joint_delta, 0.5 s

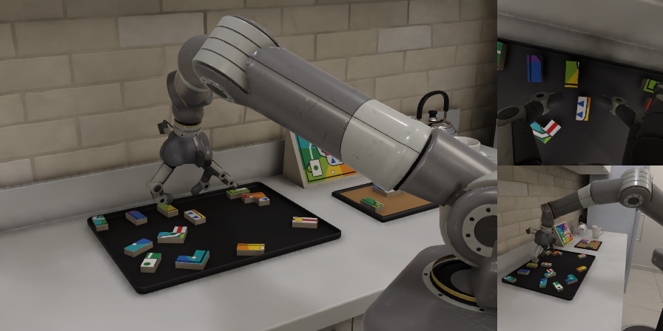R joints -18 60 -58 77 40 64 44, 766 -187 54, 25 -11 -96, -29 -96 4, 52, tips 0 -39 160, 30 124 157, 0 36 163, -30 125 157. Torso joints 772. Base. Camera -93 733 562, 55 -76 -33, -81 -58 -1

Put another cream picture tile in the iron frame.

R494576500345476550616499t500500500i500500500m500500500r500500500 B500500500
